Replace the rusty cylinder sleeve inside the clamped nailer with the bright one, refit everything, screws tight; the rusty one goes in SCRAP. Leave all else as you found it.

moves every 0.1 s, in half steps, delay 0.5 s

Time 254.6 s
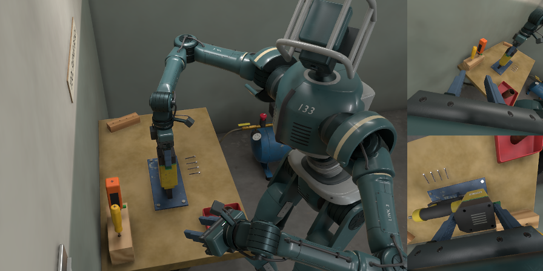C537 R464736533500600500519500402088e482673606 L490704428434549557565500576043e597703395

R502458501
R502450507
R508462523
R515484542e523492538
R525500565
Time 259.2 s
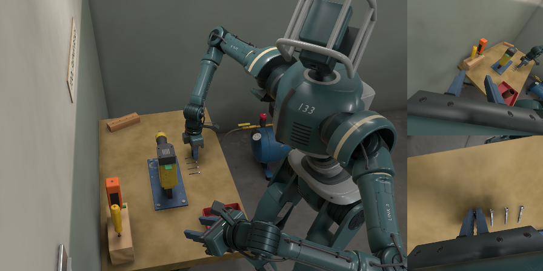C537 R487785589500600500528500404008e514681639 L490704428434549557565500576043e597703395

R465438432500506500500
R464438428500508500500
R461442431500508500500
R451454447
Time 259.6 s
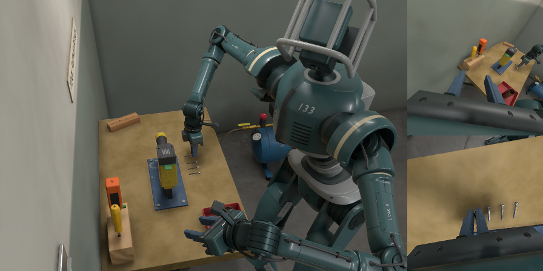C537 R485779586500600500526500403008e515680639 L491704428434549557565500576043e597703395

R445466466500502500500e459490470
R457470482
R475464493
R490462499
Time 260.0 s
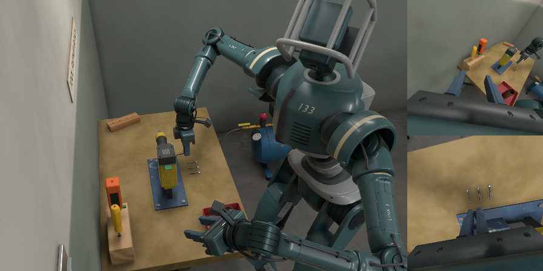C537 R477765571500600500521500402008e505681633 L490704428434549557565500576043e597703395

R496460501
R492458500
R488458497
R485464496
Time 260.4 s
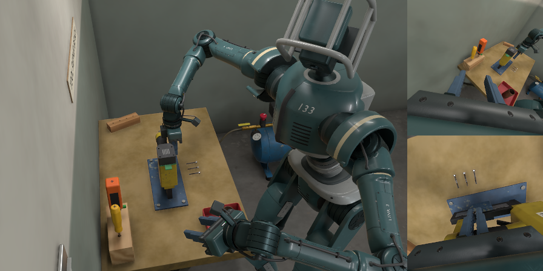C537 R468757565500600500519500402008e500679629 L490704428434549557565500576043e597703395

R481464495
R484464498
R492462498
R499450496
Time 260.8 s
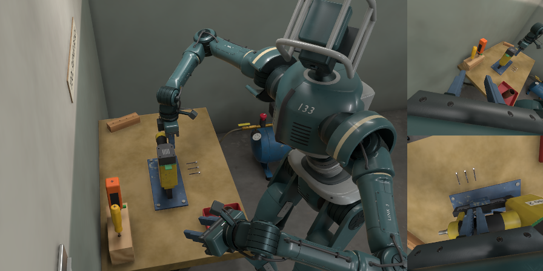C537 R466749565501600500519500402008e500678630 L490704428434549557566500576043e597703395

R503438488
R508434471
R511436447
R512442427
